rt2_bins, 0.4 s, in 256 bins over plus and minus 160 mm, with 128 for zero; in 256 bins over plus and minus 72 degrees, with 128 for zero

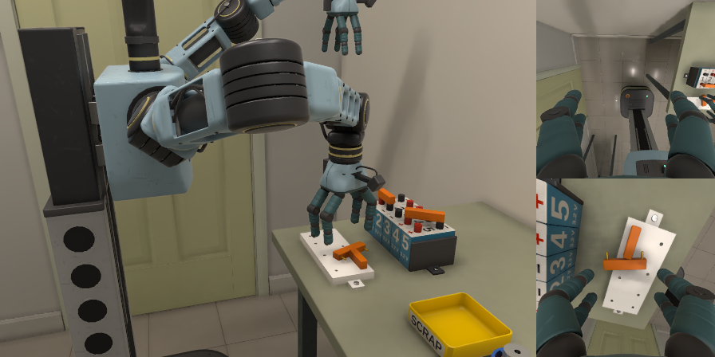R 379 -259 63, 0 0 -100, -95 -30 0, 82, tips 19 -49 131, 19 49 131, -19 49 131, -19 -49 131. L 549 152 361, 0 0 -100, 0 -100 0, 112, tips 19 66 131, 19 -66 131, -19 -66 131, -19 66 131. Base. Camera 55 -945 434, 24 91 -34, 96 -26 -2

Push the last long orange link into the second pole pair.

0 128 128 107 128 128 129 69 128 128 128 128 128 128 128 128 128 128 128 128 128 128 128 128 128 128 0 128 128 128 128 128 128 128 128 128 128 128 128 128 128 128
